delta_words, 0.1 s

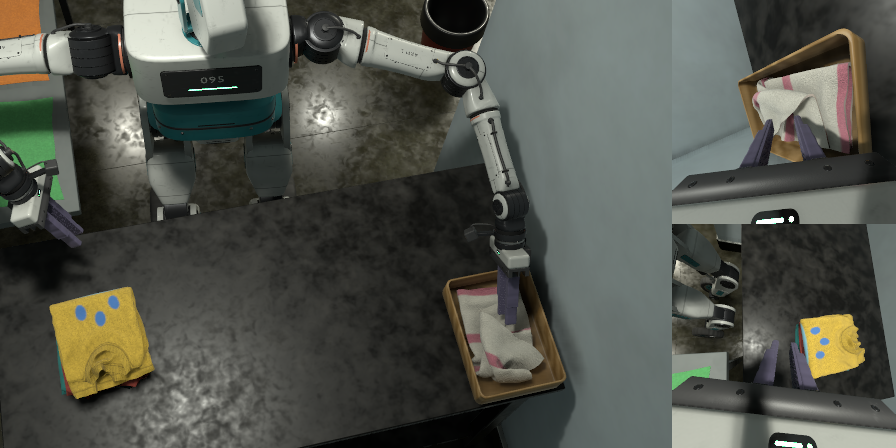R -425 1711 761, 43 89 -15, 4 -19 -98, 21. L 515 1806 646, 9 72 -69, -10 69 71, 39. Base. Camera 1882, 7 90 43, 100 -7 0

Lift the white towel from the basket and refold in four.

R right 0 L left 7 up 2 away 8 tipnear 2 cw 2 B500500500
